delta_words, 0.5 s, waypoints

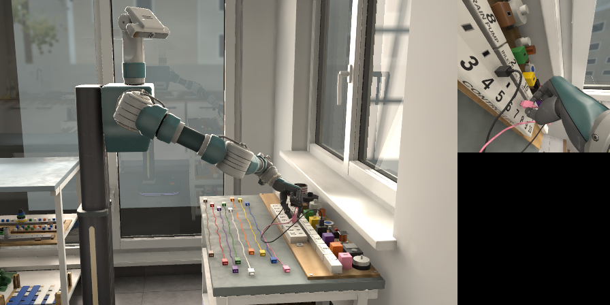R 240 563 1631, 8 80 -60, 99 -2 11, 4, tips 17 33 124, 15 60 125, 6 45 64, -10 42 57, -22 42 52. Base. Camera 1434, 0 20 98, 100 -1 0

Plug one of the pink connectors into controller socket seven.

R left 1 down 3 away 3 tipaway 14 tipleft 2 close 4t502516494i503484494m500500500r500501500l500500500 B500500500
